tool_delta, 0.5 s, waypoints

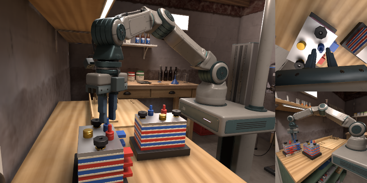R -77 155 463, 0 100 0, 57 0 82, 24. Base. Camera 1180, 1 17 99, 100 -4 0

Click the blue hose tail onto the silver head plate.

R474508477500499500500 B500500500
